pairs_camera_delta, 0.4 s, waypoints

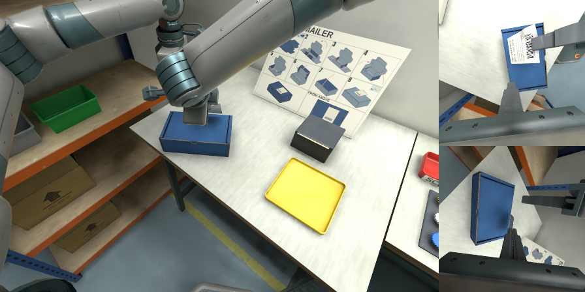R -35 -116 590, 9 -4 100, 7 -100 -5, 0. L -123 -160 662, 0 66 75, -11 74 -66, 0. Base. Head 9 48. Camera 526, 0 -66 -75

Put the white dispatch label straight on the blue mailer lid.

R: position x=-18 y=+2 z=+5 rotation rx=+0.2 ry=-0.4 rz=+0.0 | L: position x=+1 y=+0 z=+0 | base forward=+0 left=+0 turn_left=+0.0 | head pan=+0.1 tilt=+0.1
